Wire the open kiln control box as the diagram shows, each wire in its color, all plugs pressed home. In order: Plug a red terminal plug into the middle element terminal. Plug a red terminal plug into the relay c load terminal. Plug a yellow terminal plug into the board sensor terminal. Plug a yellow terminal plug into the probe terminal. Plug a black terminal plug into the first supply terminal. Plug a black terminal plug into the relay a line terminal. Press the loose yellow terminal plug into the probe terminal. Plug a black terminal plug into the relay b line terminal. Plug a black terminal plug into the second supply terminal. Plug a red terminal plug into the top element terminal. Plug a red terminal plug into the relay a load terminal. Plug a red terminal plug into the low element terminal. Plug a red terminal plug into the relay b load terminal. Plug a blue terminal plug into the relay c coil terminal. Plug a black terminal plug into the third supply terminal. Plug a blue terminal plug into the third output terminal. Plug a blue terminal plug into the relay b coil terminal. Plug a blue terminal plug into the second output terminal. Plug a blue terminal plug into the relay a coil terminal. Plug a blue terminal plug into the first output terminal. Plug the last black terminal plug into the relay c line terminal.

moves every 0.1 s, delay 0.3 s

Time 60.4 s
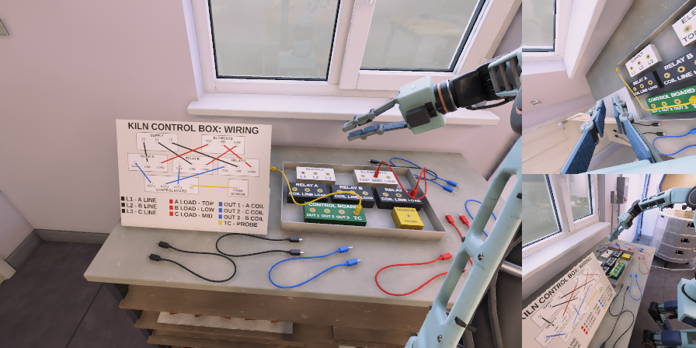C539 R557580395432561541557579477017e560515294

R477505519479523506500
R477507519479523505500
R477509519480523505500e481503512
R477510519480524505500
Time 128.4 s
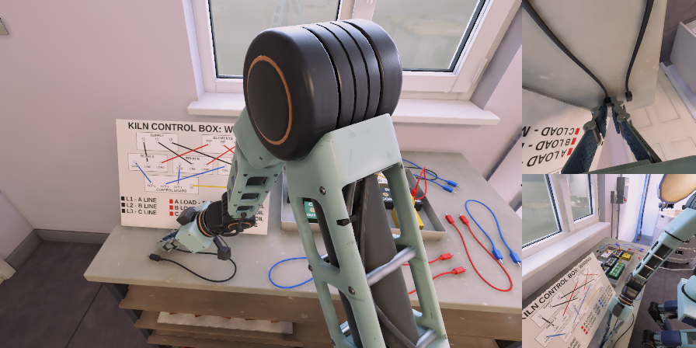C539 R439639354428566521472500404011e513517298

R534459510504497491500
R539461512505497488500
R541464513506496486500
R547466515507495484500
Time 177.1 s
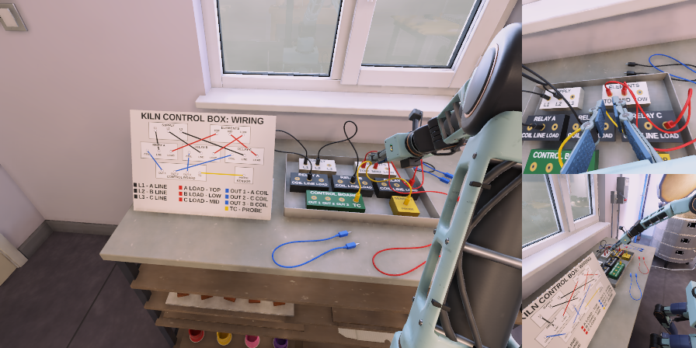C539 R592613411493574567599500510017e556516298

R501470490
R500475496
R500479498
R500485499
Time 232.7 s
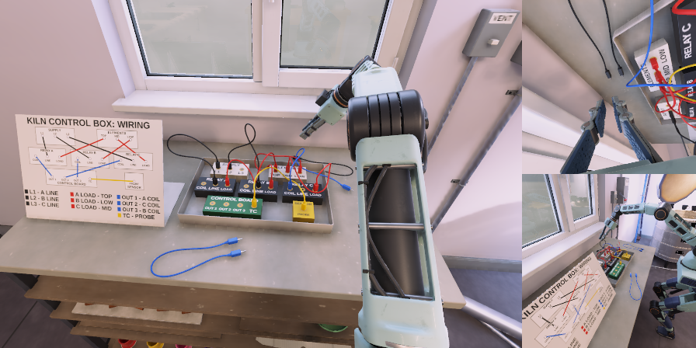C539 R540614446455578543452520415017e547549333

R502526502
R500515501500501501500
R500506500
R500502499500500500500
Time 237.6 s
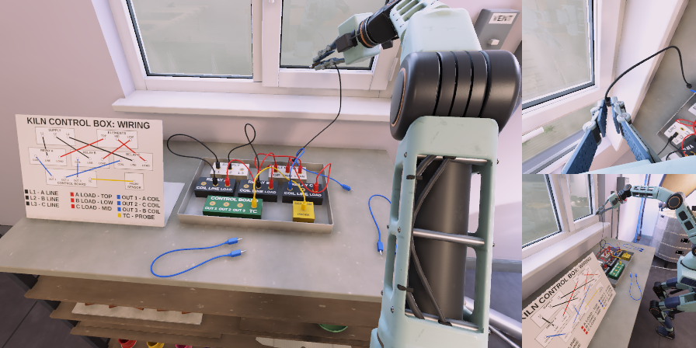C539 R545553452462554575531584456011e548527316

hold
hold
hold
hold
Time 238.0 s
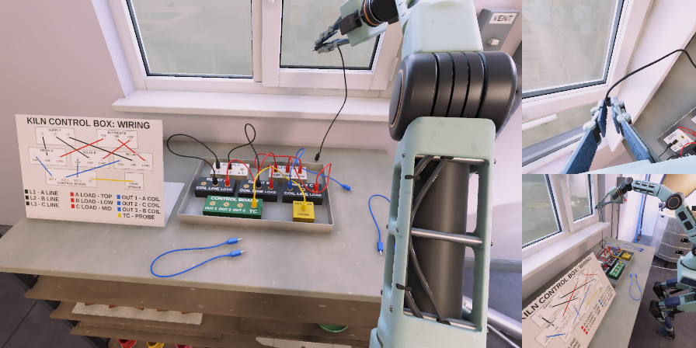C539 R545543453463552577539584462011e548527316

hold
hold
hold
hold
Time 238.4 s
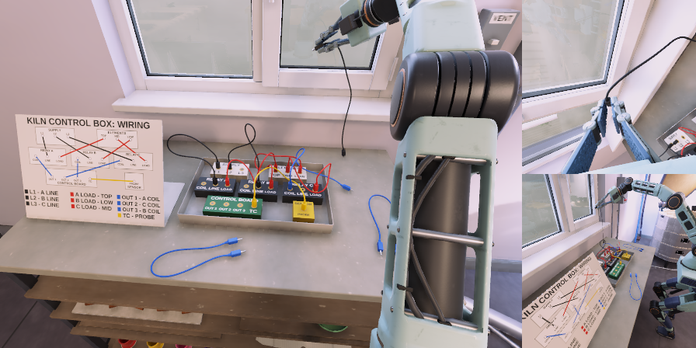C539 R545543453463551577539584463011e548527316

hold
hold
hold
hold
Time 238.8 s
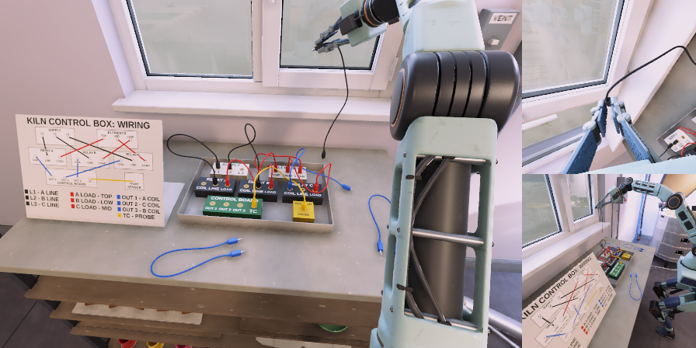C539 R545543453463552577539584462011e548527316

hold
hold
hold
hold
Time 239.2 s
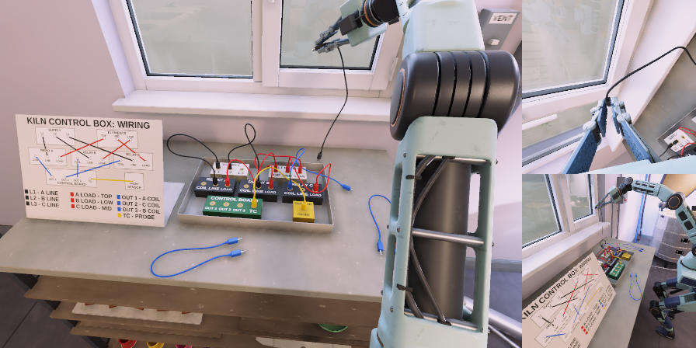C539 R545543453463552577539584462011e548527316

hold
hold
hold
hold
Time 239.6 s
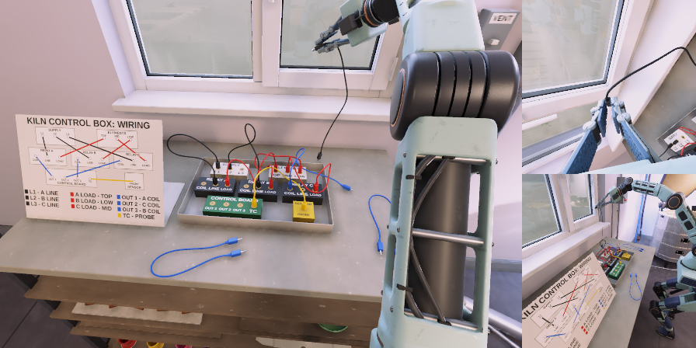C539 R545543453463552577539584462011e548527316

hold
hold
hold
R499501500
R495506501
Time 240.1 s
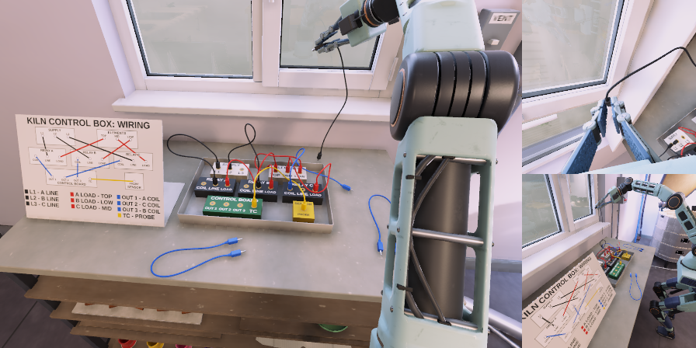C539 R545543453463552577539584462011e548527316

R490513501
R483522501501499499500
R477529500502496497500
R473534499504489493500
R471537497507481488500
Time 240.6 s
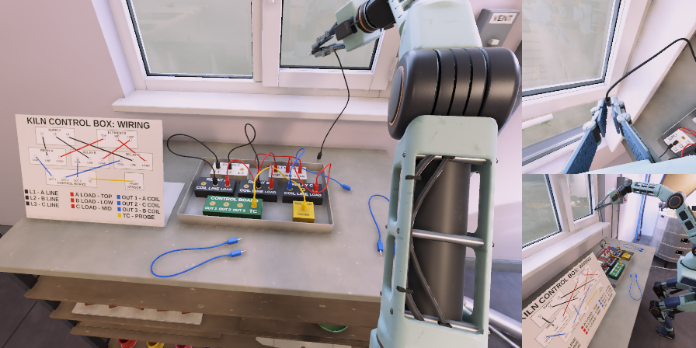C539 R541549453463551577540584463011e546526314

R473535495509477486500e505507507
R475531494510476485500
R477528493510476485500
R479527493510476484500
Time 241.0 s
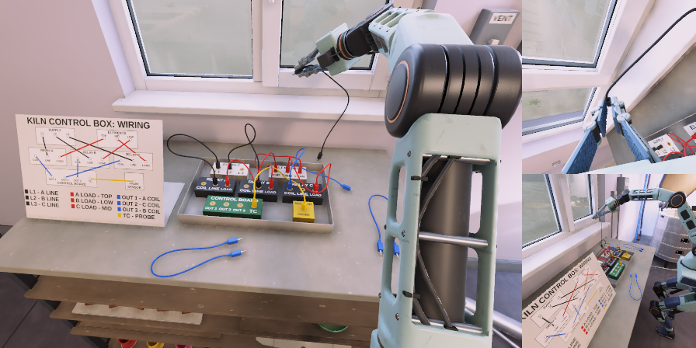C539 R529564452453550572559579483011e546526315

R479526492510475484500
R479524492510475484500
R480523491510476485500
R480523491510476485500
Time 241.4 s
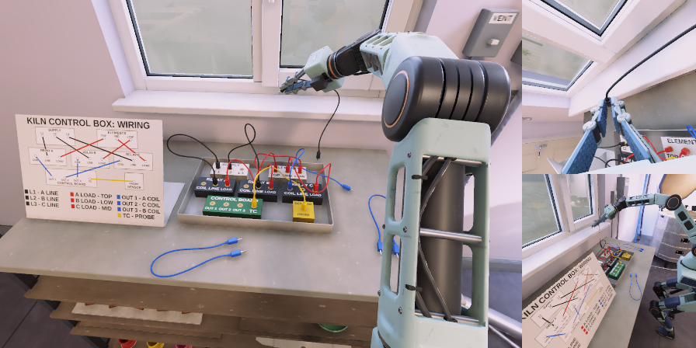C539 R520575449442552562574565514011e548530318

R480523491510476485500
R480524490509476485500
R479525488509476485500
R477527487510476485500
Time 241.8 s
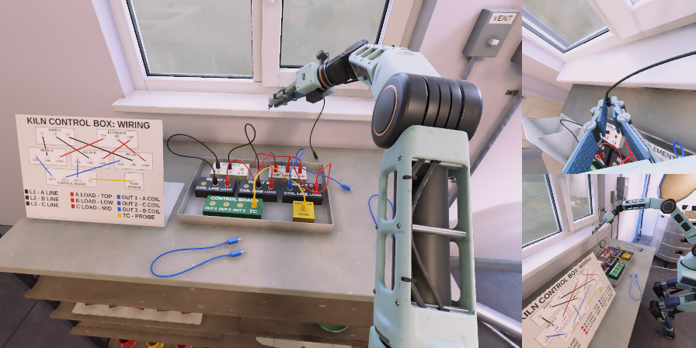C539 R512585446435558548575542551011e549536324

R476531485510476485500
R475535483509478485500
R473540478507483489500
R473544475504490493500
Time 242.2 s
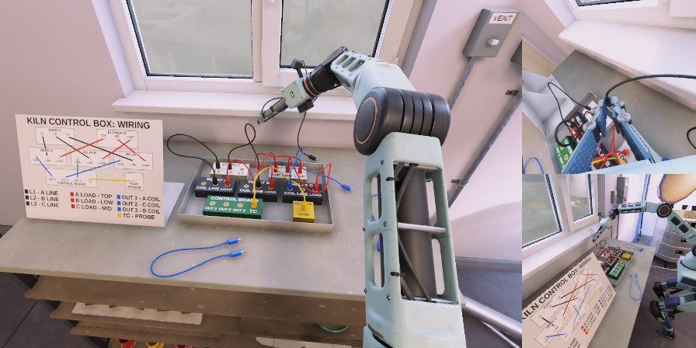C539 R501598440435569532555513583011e545543330

R479542476502496497500e492488492
R485535479
R491525485500500499500
R496517490
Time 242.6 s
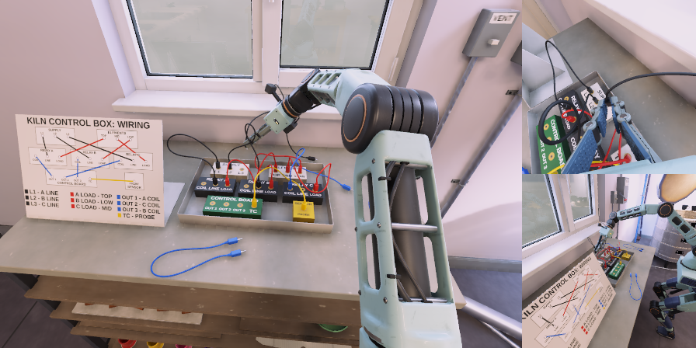C539 R490616430438574527541501591011e540539328

R497509494
hold
hold
hold
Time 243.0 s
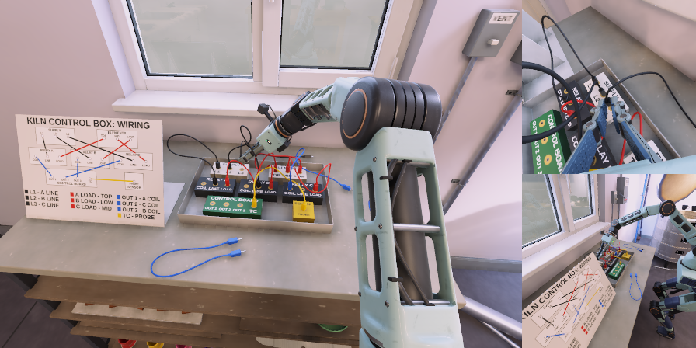C539 R487625425439574527541501591011e540538326

hold
R501501500
R501503501501500501500
R502505502
R502506501
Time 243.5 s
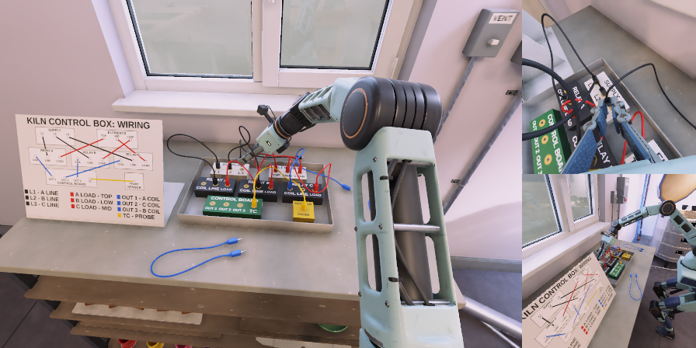C539 R487625425439574526541501591011e540538327

R500505500
R500505500
R500505500
R500505500
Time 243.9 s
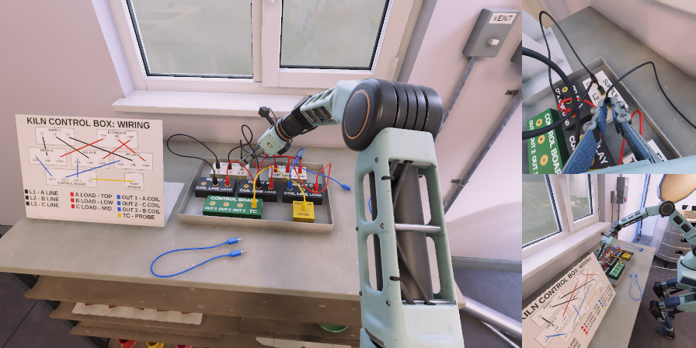C539 R488627425438574527540501591011e541539327

R500504500
R500504500
hold
hold
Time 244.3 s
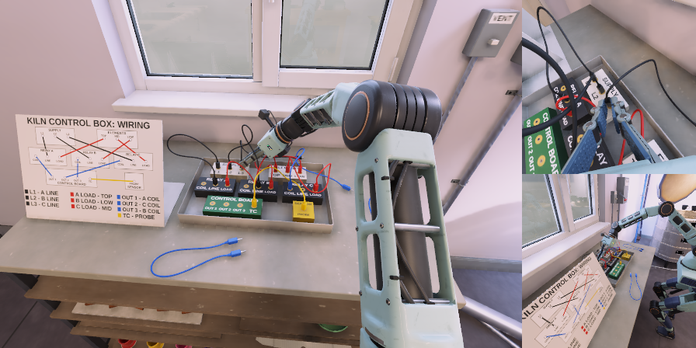C539 R487628426438574527540500591011e541539328

R500506500
R500510500
R500512500
R500514500
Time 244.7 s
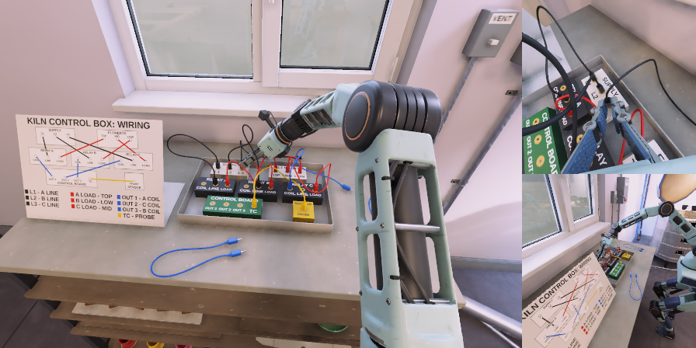C539 R487628426438573527540500591011e541540328

R500514501
hold
R500506500
R500502500
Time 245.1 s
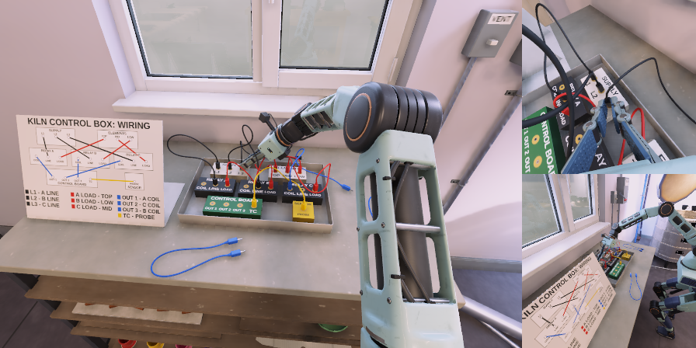C539 R487630426437572528540500591011e542541329

R500500500
R500499500500500499500
hold
hold
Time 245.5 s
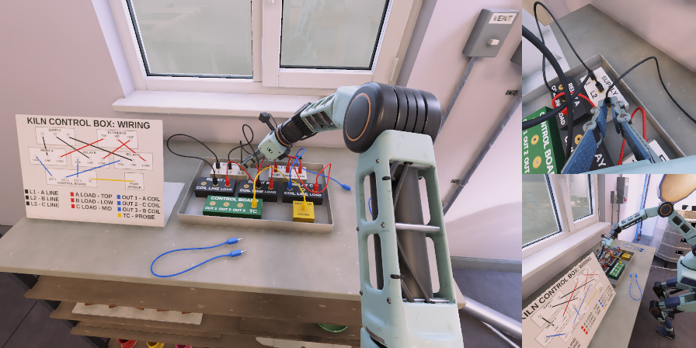C539 R488630425438573527541500591011e542540328

hold
hold
R501498500
hold
hold
R501499500500500500510
R501499500500500500506
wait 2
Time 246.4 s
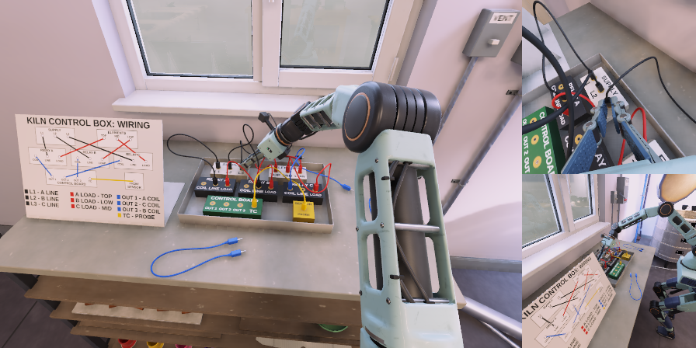C539 R488630425438574527540500591011e542540328

hold
hold
R501498499
R504495498
R509489496
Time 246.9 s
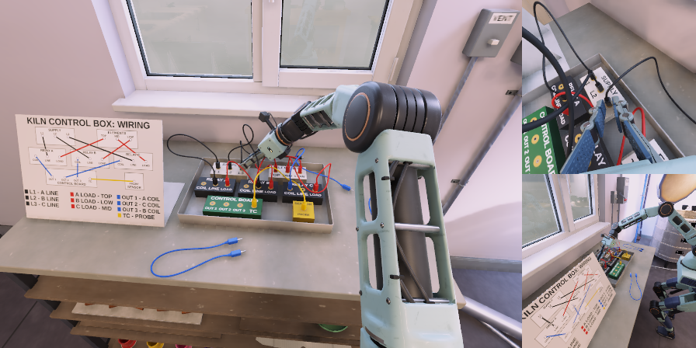C539 R488630426438574527540500591017e542540328

R513484494
R518478492
R522474491
R525471489
